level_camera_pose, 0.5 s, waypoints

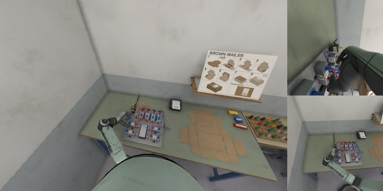R -120 830 481, 75 66 0, 6 -7 100, 31, tips 22 22 131, 22 90 131, 8 53 88, -13 48 80. Base. Head 7 46. Camera 915, 0 72 70, 100 0 0
R470708370575566500506493600031t500500500i500500500m500500500r500500500 B500500500 E500500

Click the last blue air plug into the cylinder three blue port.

R463691371575567499507493600031t499500499i500501500m500500502r500500499
